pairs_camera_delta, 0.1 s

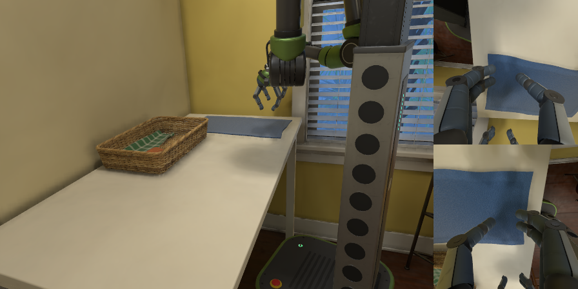R 275 -226 1419, 4 93 36, 94 8 -32, 34, tips 0 -26 146, 12 25 146, -12 25 146. L 214 -160 1245, 5 93 36, -94 -8 32, 34, tips 0 26 146, 12 -25 146, -12 -25 146. Base. Camera 1220, -7 -93 -35

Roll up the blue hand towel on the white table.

R: position x=-2 y=+0 z=-2 rotation rx=+0.2 ry=+0.0 rz=-0.2 grip=-1 thumb thumb_x=+0 thumb_y=-1 thumb_z=+0 index index_x=+0 index_y=+0 index_z=+0 middle middle_x=+0 middle_y=+0 middle_z=+0 | L: position x=-2 y=+1 z=-2 rotation rx=+0.1 ry=+0.0 rz=-0.1 grip=+1 thumb thumb_x=+0 thumb_y=+0 thumb_z=+0 index index_x=+0 index_y=-1 index_z=+0 middle middle_x=+0 middle_y=-1 middle_z=+0 | base forward=-14 left=-18 turn_left=-4.1
